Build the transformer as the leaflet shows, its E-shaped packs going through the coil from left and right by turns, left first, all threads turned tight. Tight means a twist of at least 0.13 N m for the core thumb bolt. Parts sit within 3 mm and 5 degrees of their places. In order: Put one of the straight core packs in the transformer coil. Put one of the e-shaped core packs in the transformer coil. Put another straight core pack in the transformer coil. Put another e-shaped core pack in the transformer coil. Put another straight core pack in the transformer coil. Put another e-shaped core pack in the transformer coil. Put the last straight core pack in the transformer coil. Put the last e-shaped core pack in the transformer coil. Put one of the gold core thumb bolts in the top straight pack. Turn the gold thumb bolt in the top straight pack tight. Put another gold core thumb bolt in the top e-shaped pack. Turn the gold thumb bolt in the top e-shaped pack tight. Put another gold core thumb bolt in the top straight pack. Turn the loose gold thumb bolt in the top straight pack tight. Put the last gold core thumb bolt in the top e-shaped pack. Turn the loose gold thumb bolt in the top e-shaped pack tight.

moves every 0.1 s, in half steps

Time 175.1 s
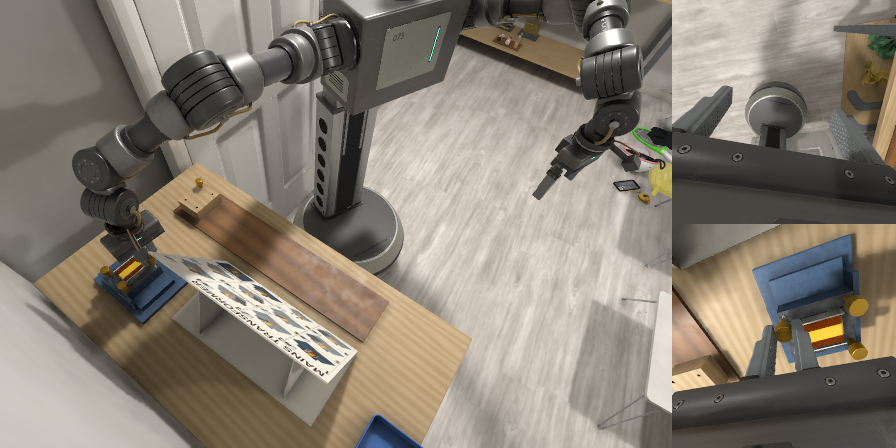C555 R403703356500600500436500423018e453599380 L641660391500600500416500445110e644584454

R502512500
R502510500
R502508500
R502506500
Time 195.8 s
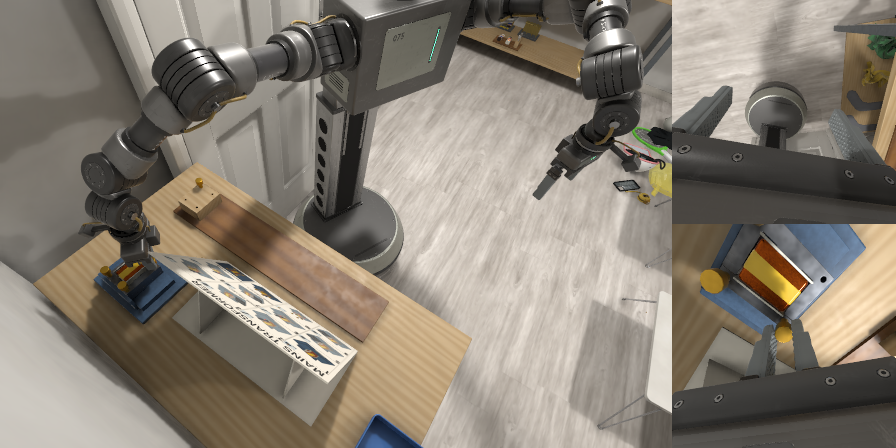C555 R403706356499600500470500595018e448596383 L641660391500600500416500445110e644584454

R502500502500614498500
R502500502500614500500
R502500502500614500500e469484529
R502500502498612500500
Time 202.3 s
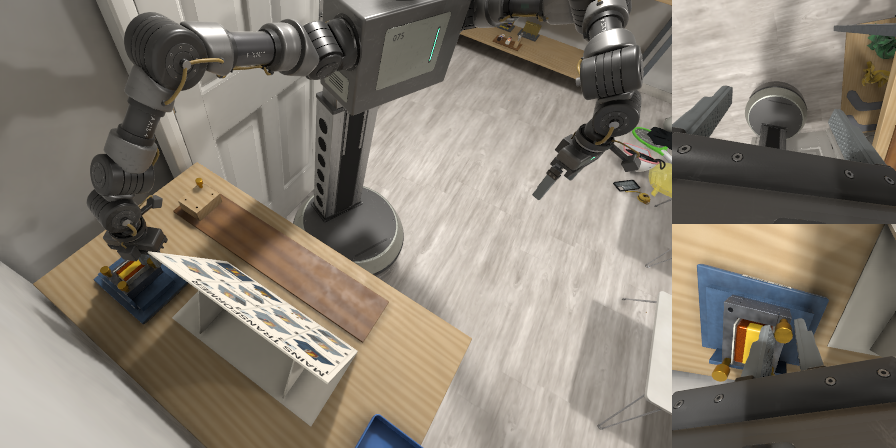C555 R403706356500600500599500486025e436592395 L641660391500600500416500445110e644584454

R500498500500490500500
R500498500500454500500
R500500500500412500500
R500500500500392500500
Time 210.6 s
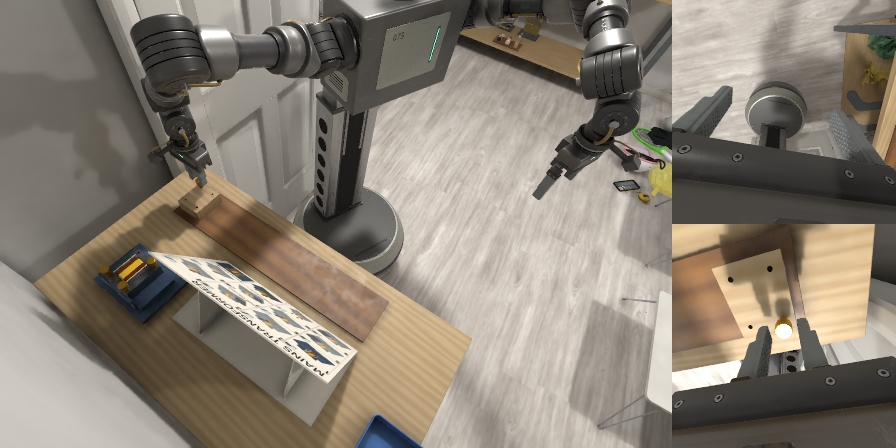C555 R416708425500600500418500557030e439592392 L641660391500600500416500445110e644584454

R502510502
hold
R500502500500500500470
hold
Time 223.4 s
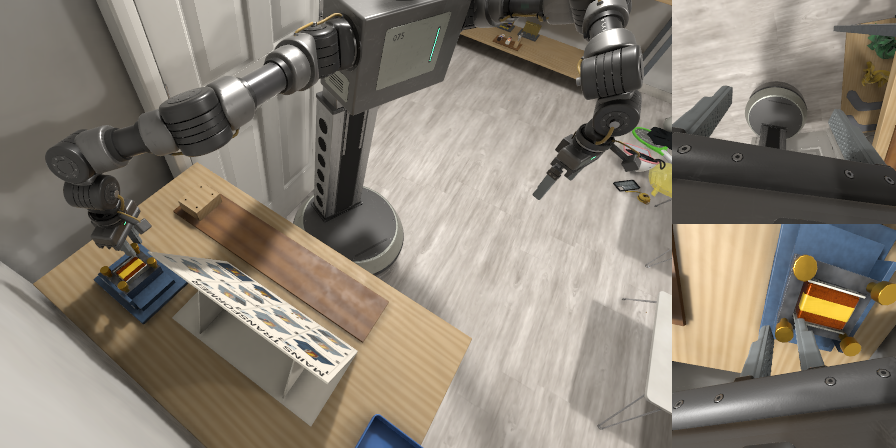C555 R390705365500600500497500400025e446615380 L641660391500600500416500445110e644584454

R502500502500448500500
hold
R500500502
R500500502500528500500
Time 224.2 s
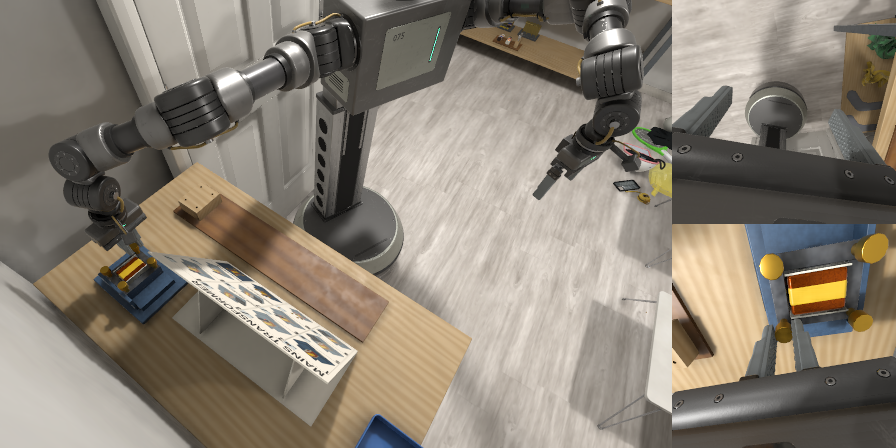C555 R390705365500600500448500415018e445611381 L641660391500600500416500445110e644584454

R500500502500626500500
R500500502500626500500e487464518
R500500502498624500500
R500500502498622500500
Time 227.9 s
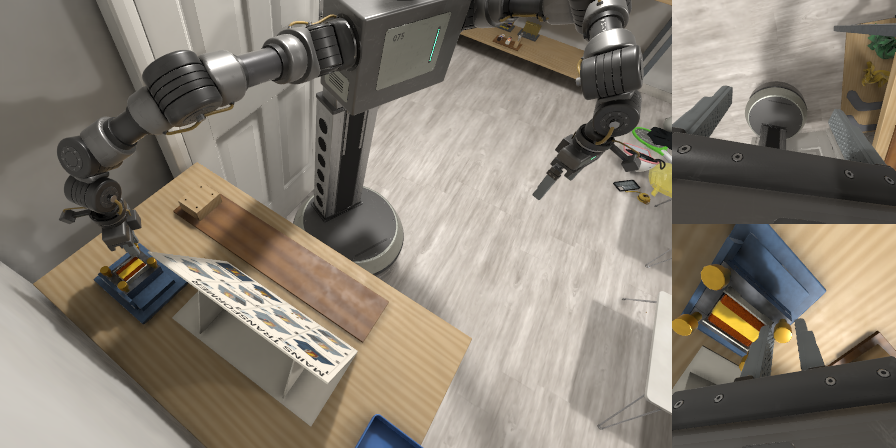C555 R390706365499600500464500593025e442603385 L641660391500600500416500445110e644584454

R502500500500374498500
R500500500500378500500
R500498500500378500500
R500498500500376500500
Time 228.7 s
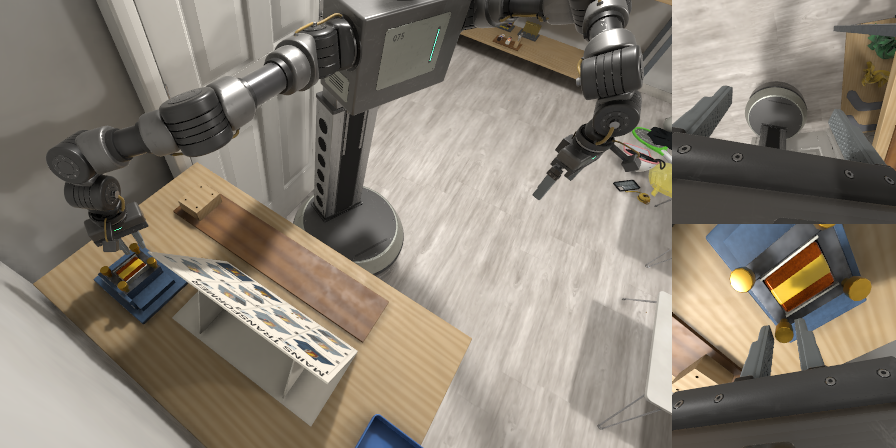C555 R390706365500600500422500437025e446615380 L641660391500600500416500445110e644584454

R500500502500376498500e496504502
R500498502500374500500e502504498
R500498502500374500500e500500500
R502500500500404500474
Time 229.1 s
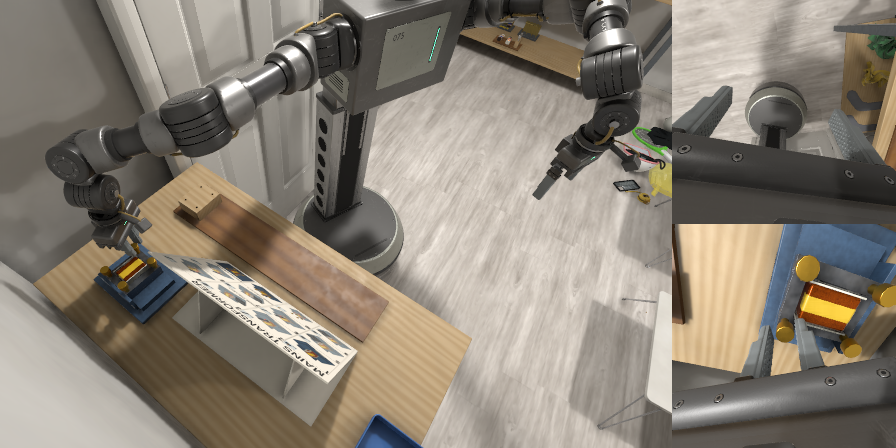C555 R390705365500600500499500400025e446616380 L641660391500600500416500445110e644584454

R500500500500450500500
hold
R500498502500498500500
hold
hold
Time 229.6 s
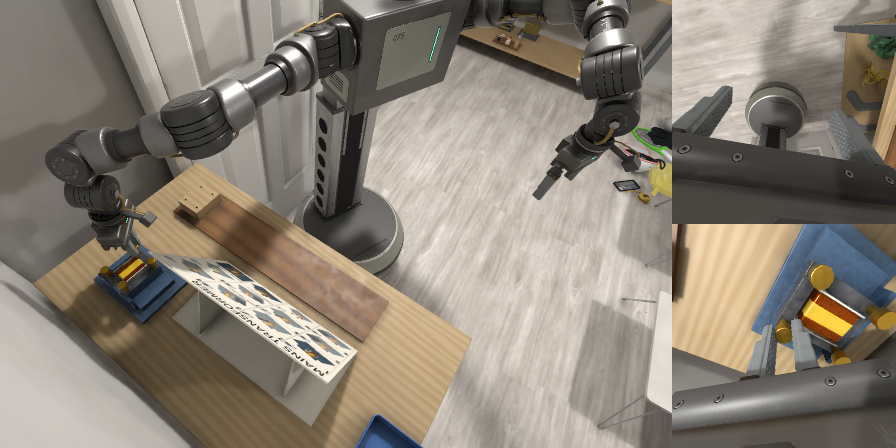C555 R390706365500600500512500401018e446617380 L641660391500600500416500445110e644584454

R500498502500528500500
R500500502500574500500e496476506
R500500502500610500500
R500500502500624500500
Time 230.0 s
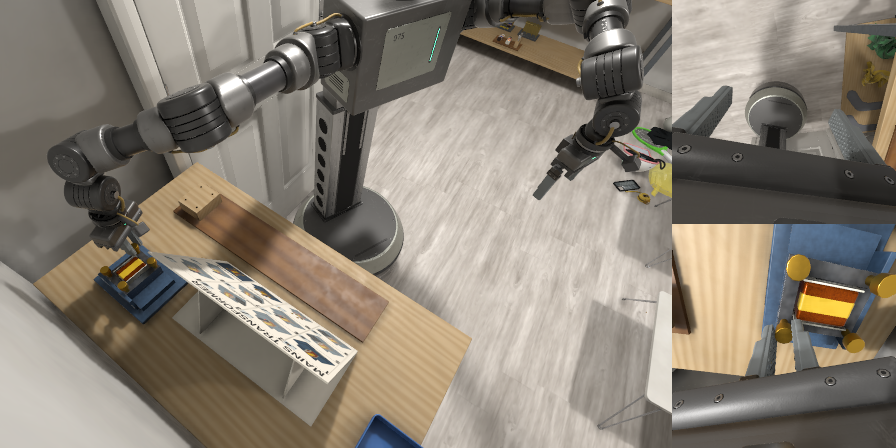C555 R390706365500600500468500405018e446613381 L641660391500600500416500445110e644584454

R500500502500624500500
R500500502500626500500
R500500502500626500500
R500498504500624500500
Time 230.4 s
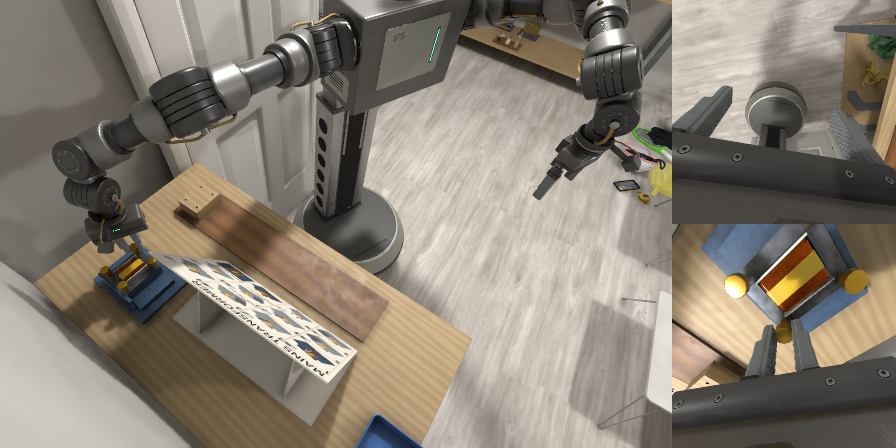C555 R390706365500600500406500465018e444607383 L641660391500600500416500445110e644584454

R500498504500626500500e485462522
R500500504500624500500
R500500504500626500500
R500498504500626500500
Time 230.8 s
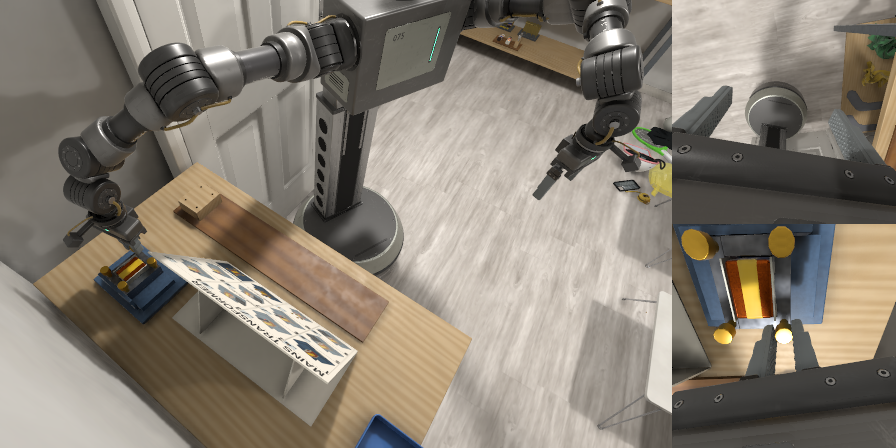C555 R390706365500600500414500551018e440600388 L641660391500600500416500445110e644584454

R502498504500626500500
R502500504500624500500
R502500502500624500500
R502498502500626500500
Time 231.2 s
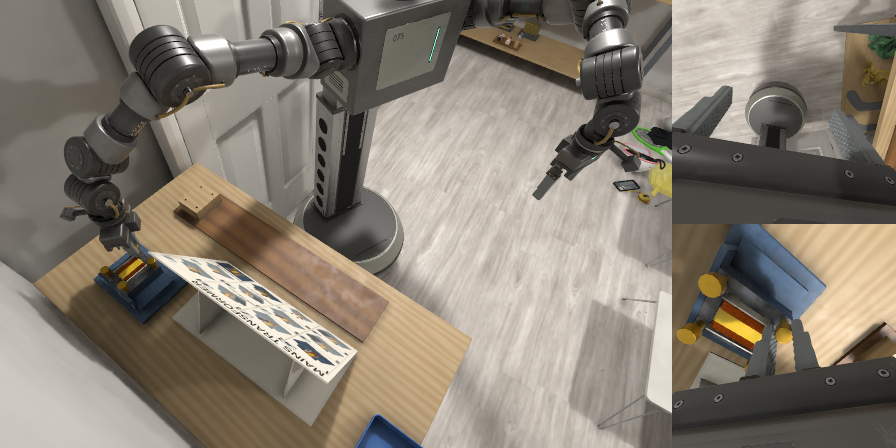C555 R390706365500600500485500599018e437596392 L641660391500600500416500445110e644584454

R502498502500626500500
R502500502500624500500
R502500502500624500500e490496512
R502500502500624500500e500500500
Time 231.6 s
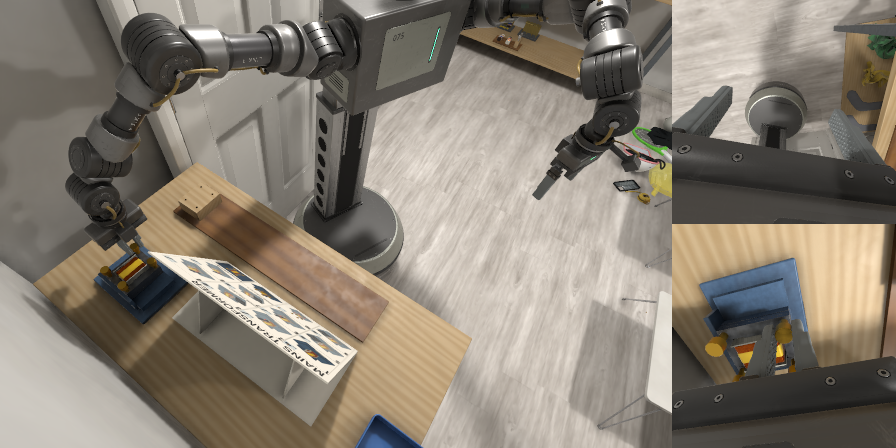C555 R390706365500600500568500574018e433594396 L641660391500600500416500445110e644584454

R502500502500624500500e502500498
R502500502500624500500e502500500
R500498502500598500500
R500498502500550500500
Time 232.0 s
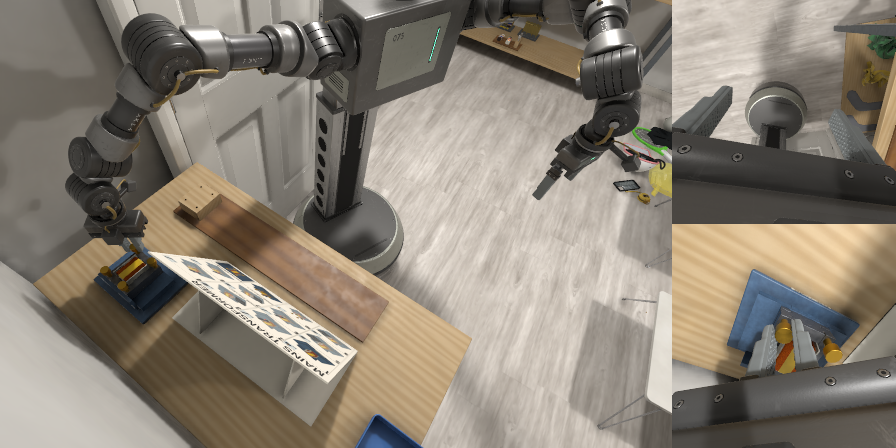C555 R390706365500600500600500500018e433594396 L641660391500600500416500445110e644584454

R500498502500514500500
hold
hold
R500498500500500500510
R500498500500500500507
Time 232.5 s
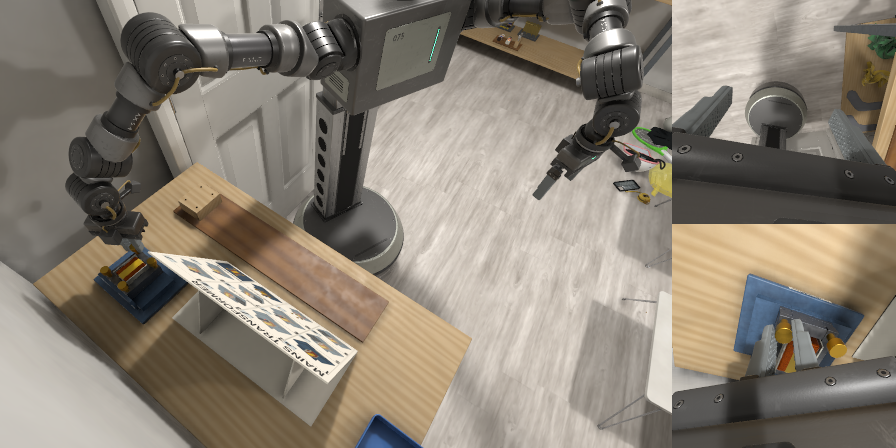C555 R390706365500600500600500494018e433594397 L641660391500600500416500445110e644584454

hold
hold
R502500500500474500500
R502500500500426500500
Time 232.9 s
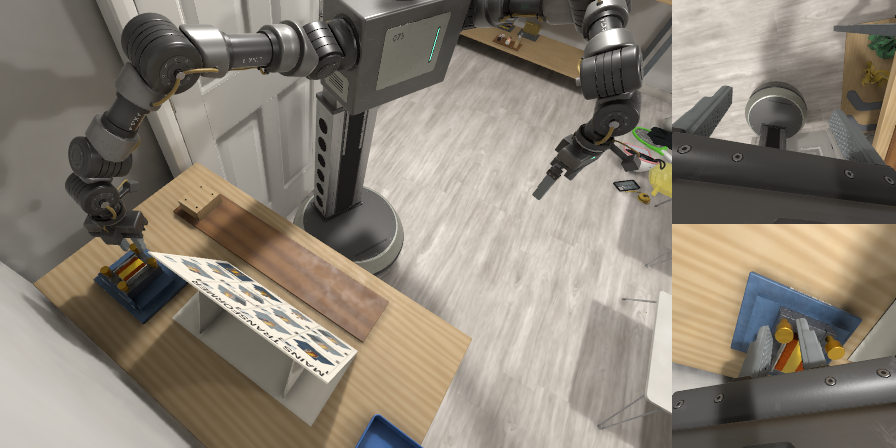C555 R390706365500600500600500507028e433594396 L641660391500600500416500445110e644584454

R500500500500390500500
R500500500500378500500
R500500502500376500500
R500498502500374500500
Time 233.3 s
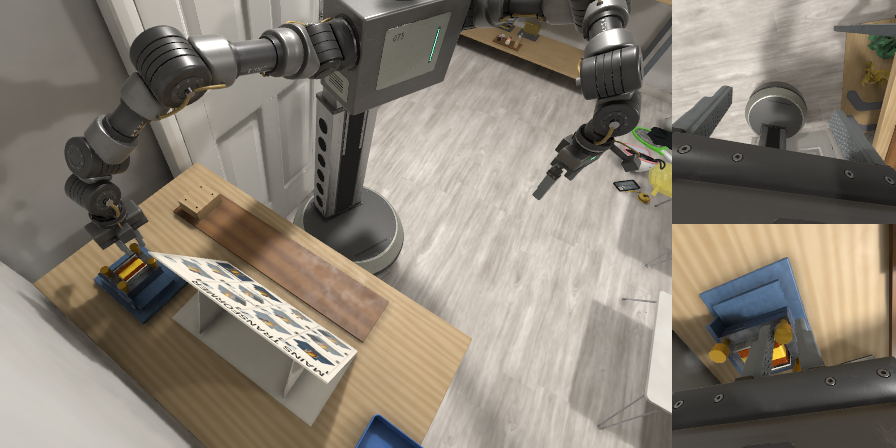C555 R390706366500600501559500581025e437597391 L641660391500600500416500445110e644584454

R500498500500376500500
R500498500500376500500
R500500500500374498500
R500500500500376498500
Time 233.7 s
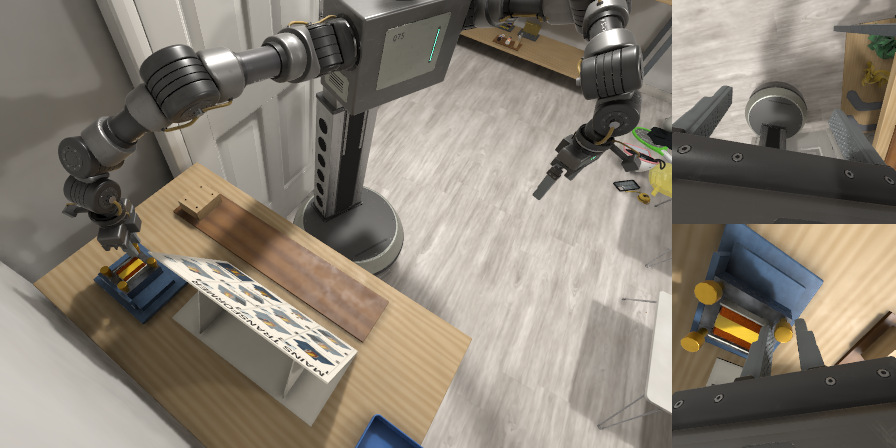C555 R390706365500600501474499597025e441601386 L641660391500600500416500445110e644584454

R500500500500378500500
R500500500498376500500
R502500500500376500500
R500500502500376500500
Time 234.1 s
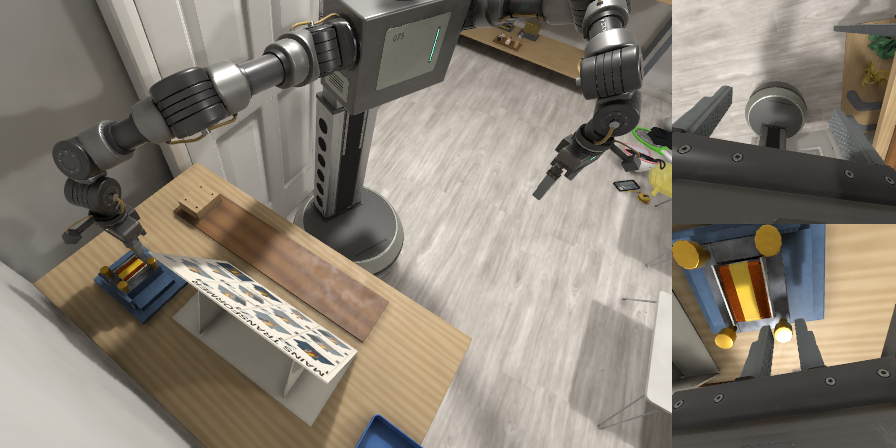C555 R390706365500600500409499541025e444608383 L641660391500600500416500445110e644584454

R500498500500376500500
R500500500500376498500
R500500500500376498500
R500500502500378500500e502518496
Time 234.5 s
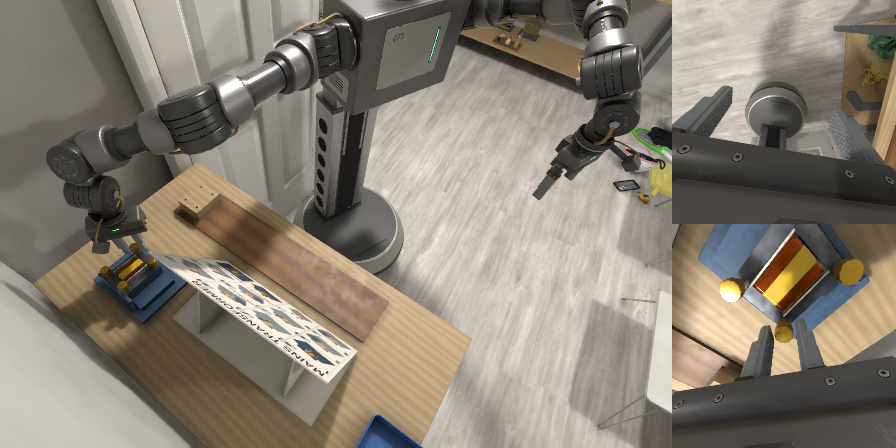C555 R390706365500600500406500465025e446615380 L641660391500600500416500445110e644584454

R500498502500376500500e504508496
R502498500500376500500e500500500
R500500502500376500500e500500500
R502500500500374500500e500500500
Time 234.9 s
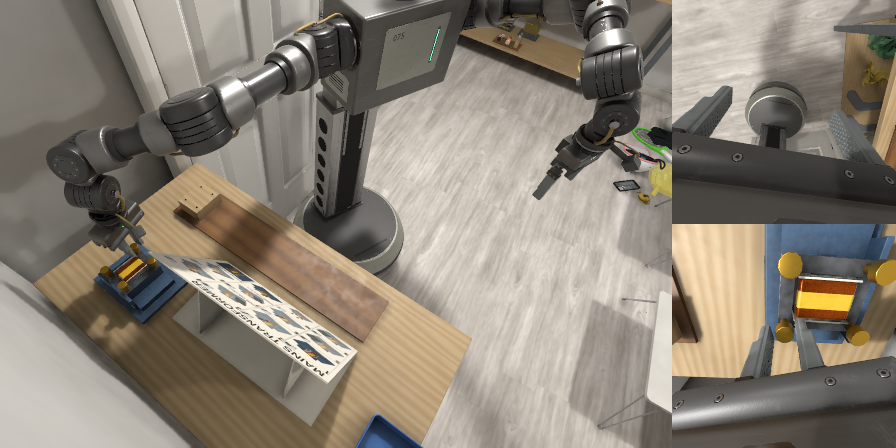C555 R390706365500600500479500402025e446615380 L641660391500600500416500445110e644584454

R500500500500402500475
R500500500500450500500
hold
hold
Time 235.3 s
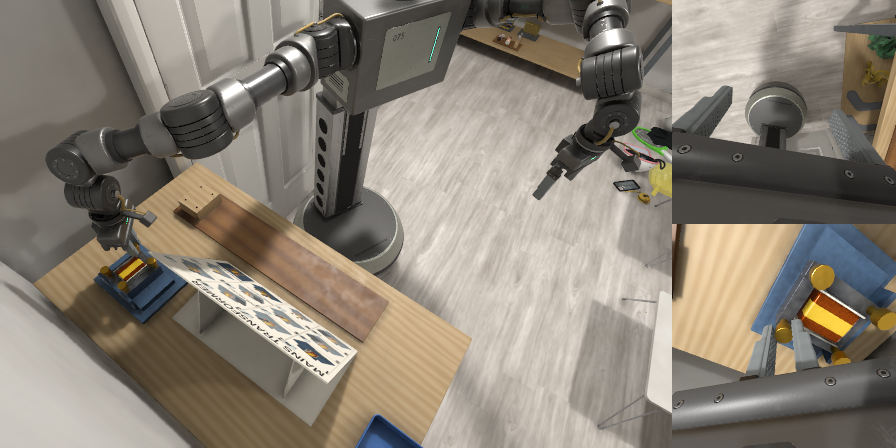C555 R390706365500600500513500401018e446616380 L641660391500600500416500445110e644584454

R500498502
hold
R500498502500528500500
R500498502500574500500
R500498502500610500500
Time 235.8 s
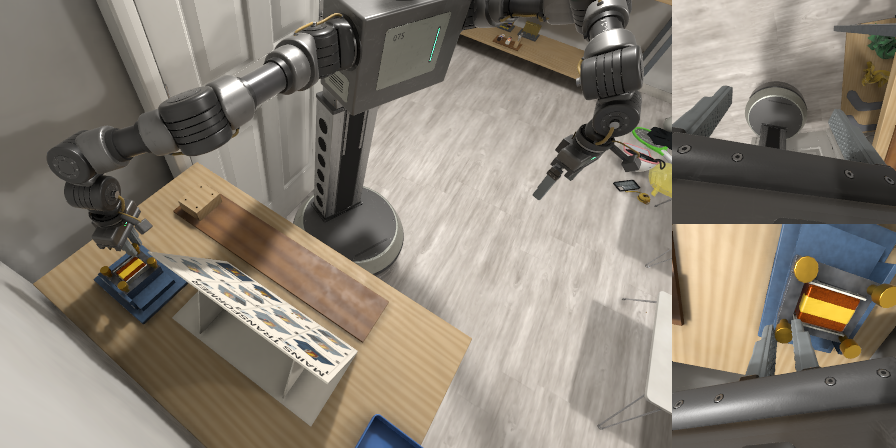C555 R390706365500600500489500401018e446615380 L641660391500600500416500445110e644584454

R500498502500622500500
R500498502500624500500
R500498502500626500500e487462516
R500498502500624500500
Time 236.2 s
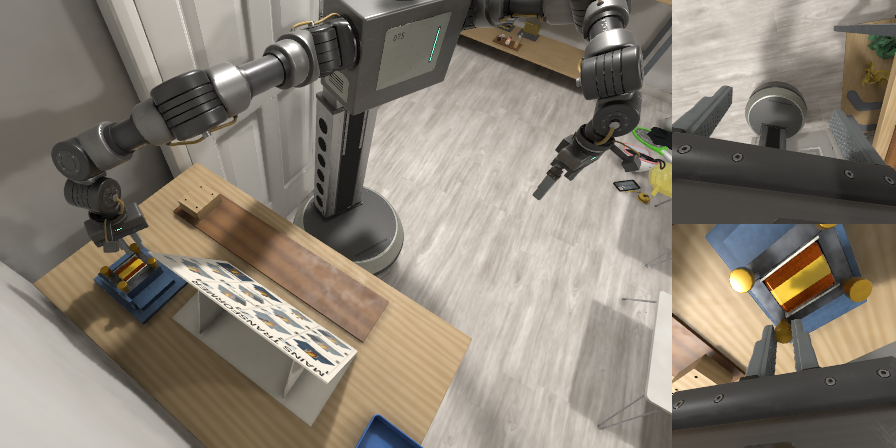C555 R390706365500600500411500454018e444608382 L641660391500600500416500445110e644584454

R500498502500624500500
R500498502498626500500
R500498502498624500500
R500498502500624500500
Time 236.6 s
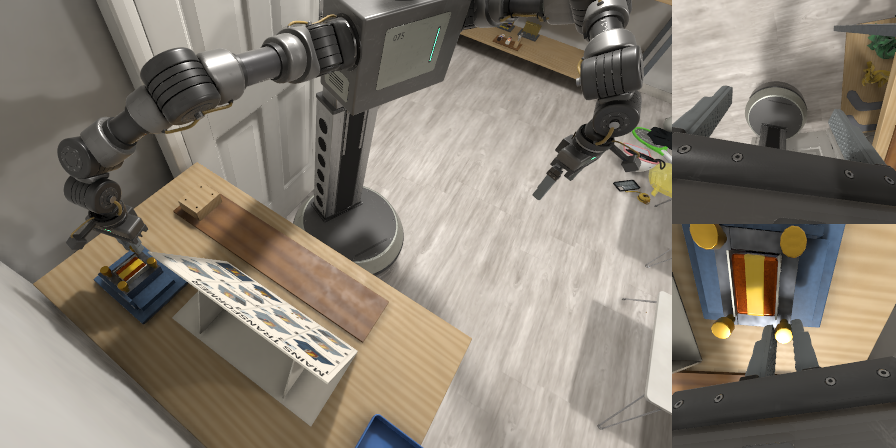C555 R390706365500600500405500530018e442602386 L641660391500600500416500445110e644584454

R500498502500624500500
R500498502500626500500
R500498502500626500500
R500498502500624500500
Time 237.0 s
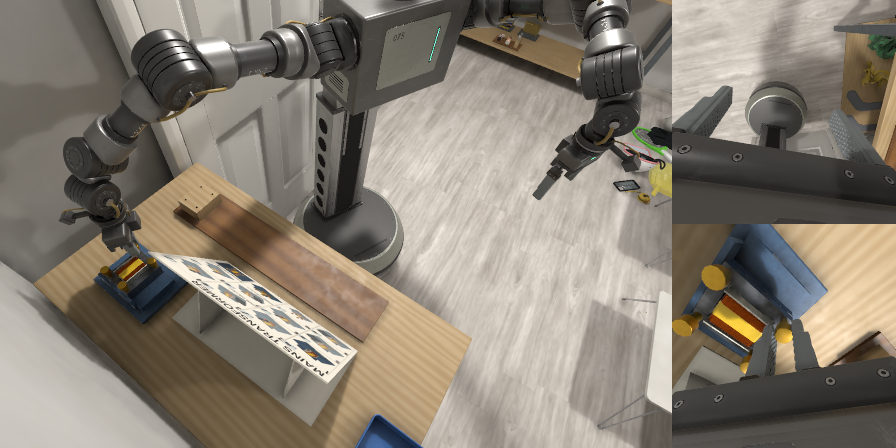C555 R390706365500600500474500597018e438598390 L641660391500600500416500445110e644584454

R500498502500624500500
R502498502500626500500e475482531
R502498502500624500500e479488525
R502498502500624500500e490496512
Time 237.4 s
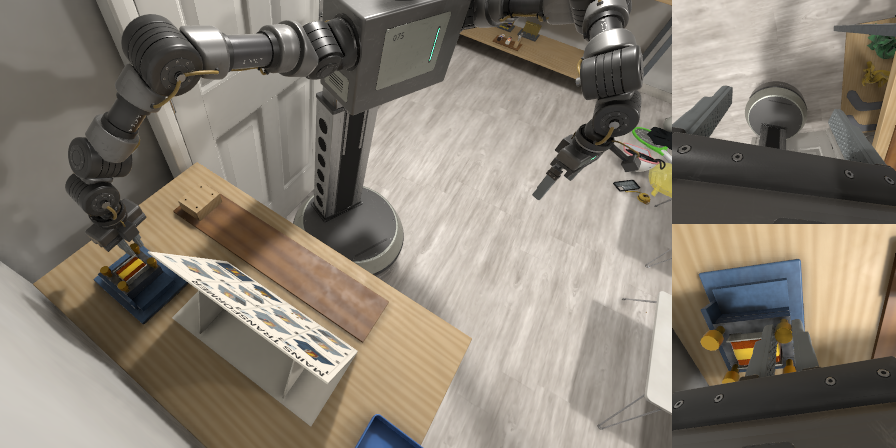C555 R390706365500600500559500581018e434594396 L641660391500600500416500445110e644584454

R500498502500626500500e500500502
R500498502500624500500e504500498
R500498502500624500500e498500502
R500498502500596500500e500498502
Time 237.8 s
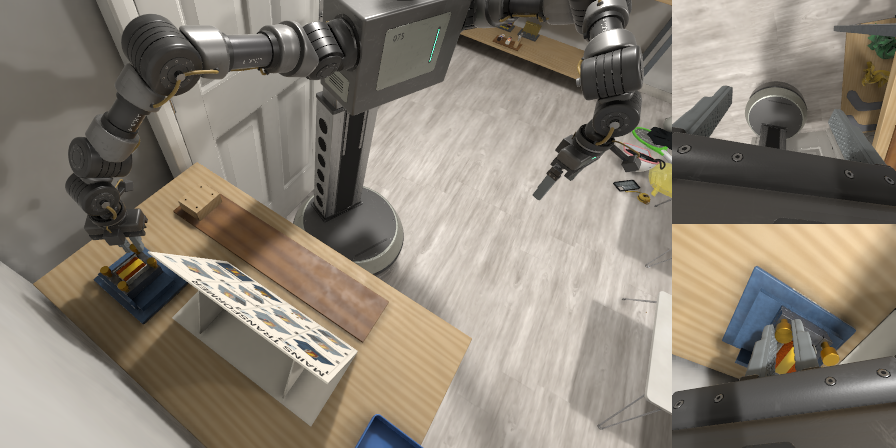C555 R390706365500600500600500506018e433594396 L641660391500600500416500445110e644584454

R500498502500550500500
hold
hold
hold
R500498502500498500510
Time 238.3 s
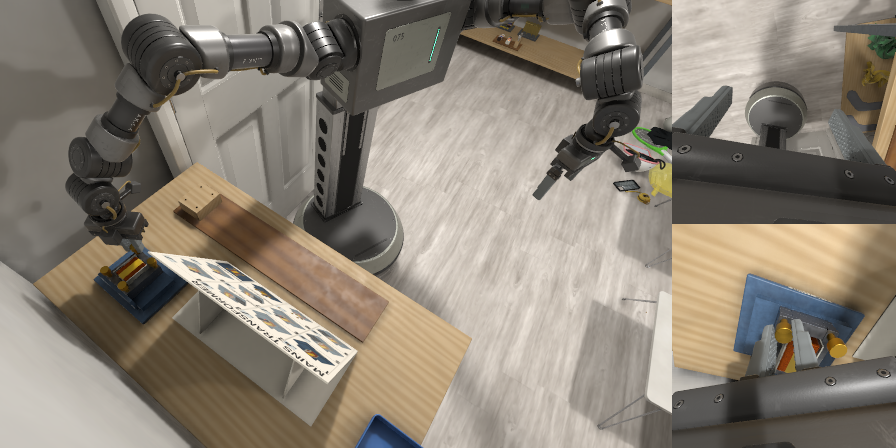C555 R390706365500600500600500493018e433594396 L641660391500600500416500445110e644584454

R500498502500500500507
hold
hold
R502500500500472500500
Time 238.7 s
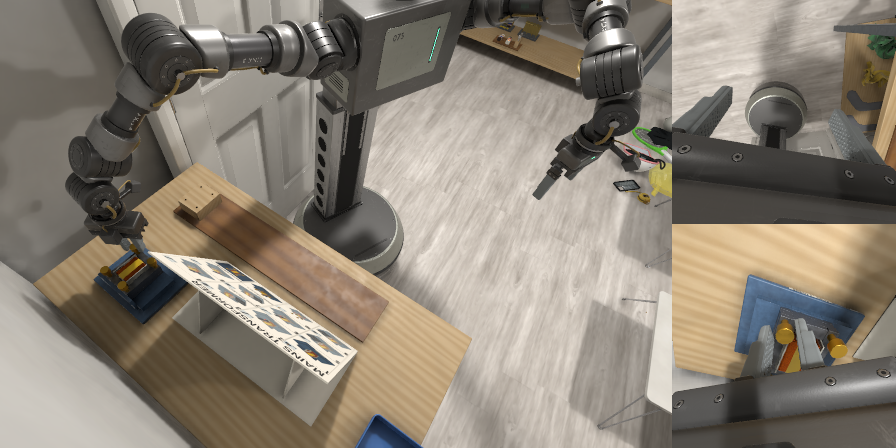C555 R390706366500600500600500493025e433594396 L641660391500600500416500445110e644584454

R502500500500426500500
R500500500500390500500
R500498500500376500500
R500498500500378500500
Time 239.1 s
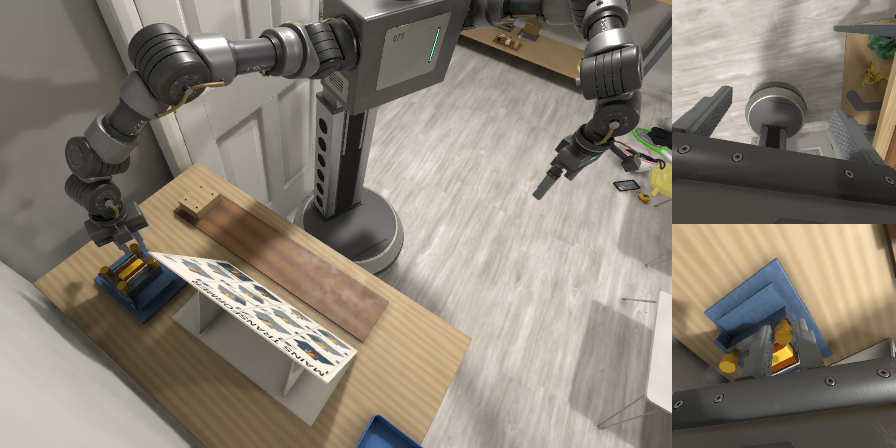C555 R390706366500600500575500566025e437596392 L641660391500600500416500445110e644584454

R500498500500378500500
R500500500500376500500
R500500500500374500500
R500500500500378500500
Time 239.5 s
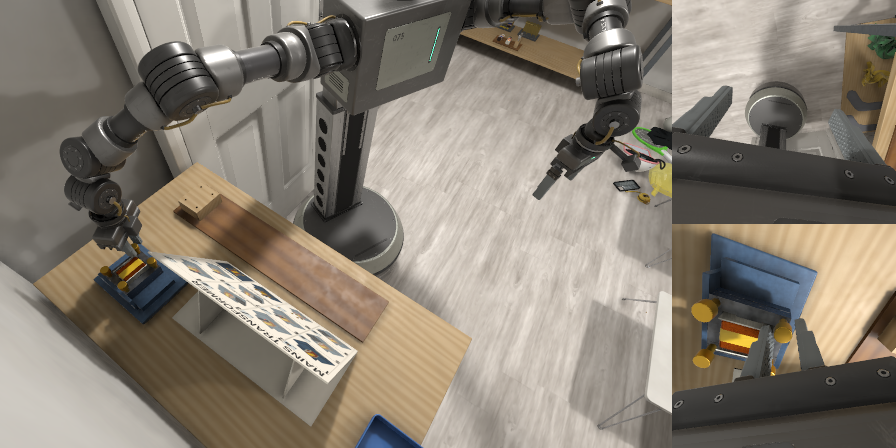C555 R390706365500600500508500600025e441601387 L641660391500600500416500445110e644584454

R500500500500376500500
R500500500500376498500
R500498500500376498500
R500498502500376500500
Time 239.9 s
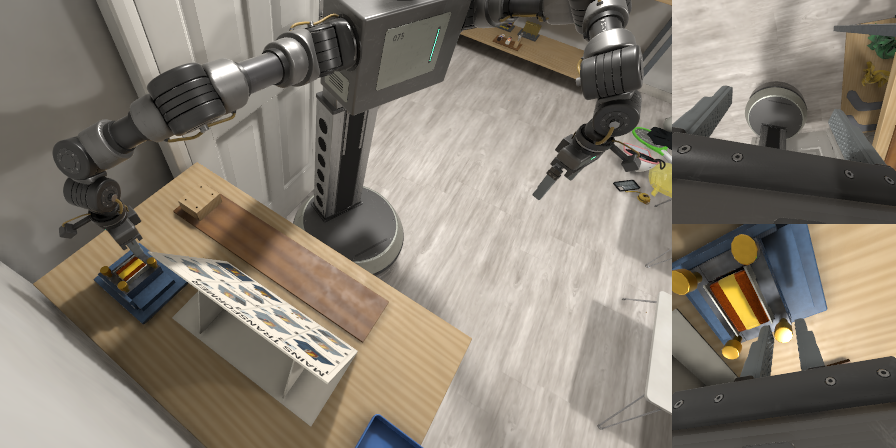C555 R390706365500600500428500569025e443607383 L641660391500600500416500445110e644584454

R500500502500376500500
R502500500500376500500
R502500500500376498500
R500500500500376498500
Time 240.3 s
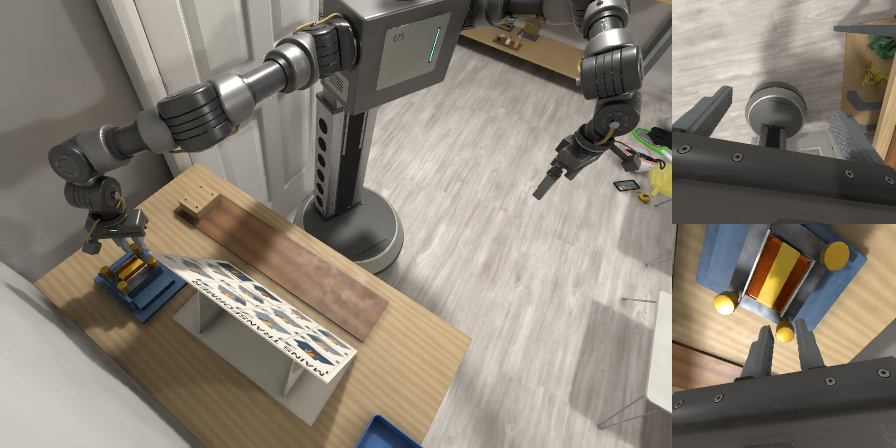C555 R390706365500600500401500488025e446613380 L641660391500600500416500445110e644584454

R498500502500376500500e502518496
R500500500500376500500e500500500
R502498500500374500500e500500500
R502498502500374500500e500500500
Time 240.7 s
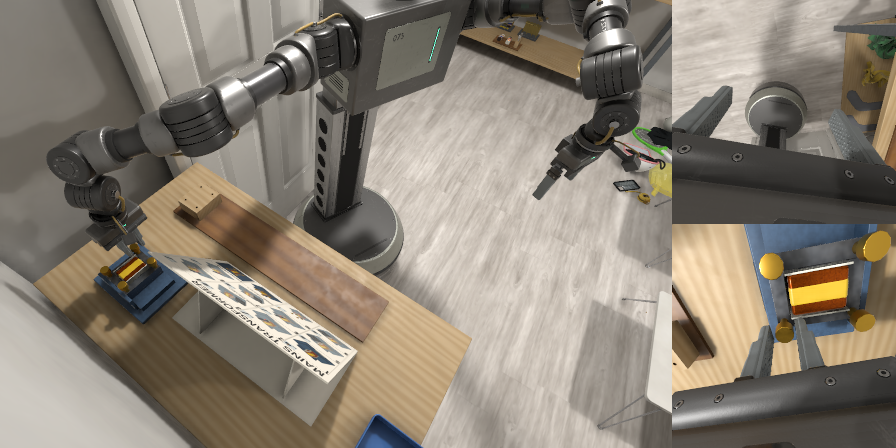C555 R390706366500600500457500410025e446616380 L641660391500600500416500445110e644584454

R500498500500376500500e500500500
R500500500500402498474
R500500500500450500500
hold
